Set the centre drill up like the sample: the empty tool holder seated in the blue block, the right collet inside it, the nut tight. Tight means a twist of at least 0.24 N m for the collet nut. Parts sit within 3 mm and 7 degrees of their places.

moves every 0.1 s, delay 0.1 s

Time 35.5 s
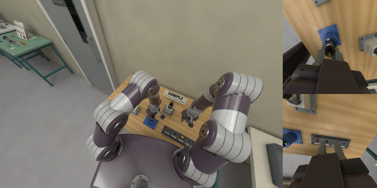C552 R587681321500600500598500481030e577557300 L526687335500600501592500540032e505567313

L499501499499556500500
L499501499499556500500
L499501499499556500500
L499501499499556500500
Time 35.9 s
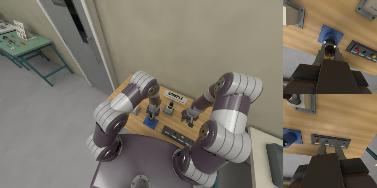C552 R587680321500600500598500481030e577557300 L526687335500600500591500459032e505567313

L499501499499556500500
L499501499499556500500
L499501499499557500500
L499501499499557500500
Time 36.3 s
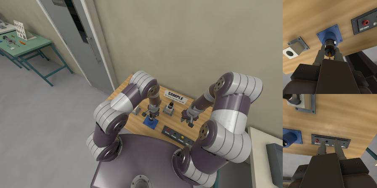C552 R587680321500600500598500481030e577557300 L526687335500600500531500405032e505567313

L499501498499557500500
L499501498500556500500
L498501498499556500500
L498501498499556500500
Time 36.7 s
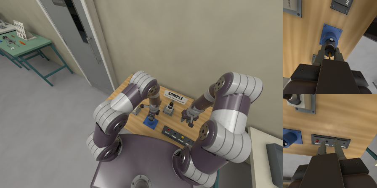C552 R587680321500600500598500481030e577557300 L526687335500600501441501419032e505567313

L498501498499556500500
L498501498499556500500
L498501499499557500500
L498501499499556500500
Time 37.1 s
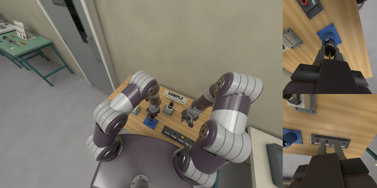C552 R587680321500600500598500481030e577557300 L526687335501600501401501488032e505567313

L498501499499554500500
L498501499499549500514
L498501499500531501512
L498501499500511501500
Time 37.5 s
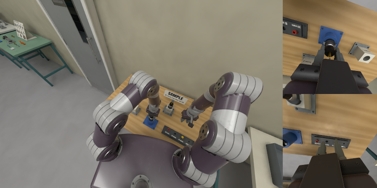C552 R587680321500600500598500481030e577557300 L526687335500600500413500550046e504567313

hold
hold
hold
L500499499500477500500
L500499499500454500500
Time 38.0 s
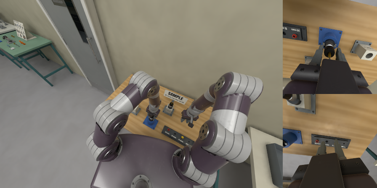C552 R587680320500600500598500481030e577557299 L526688335500600500415500553044e505568313

L499499499500445500500
L499499499501444500500
L499499499501444501500
Re500500499 L499499499500444501500e503499503
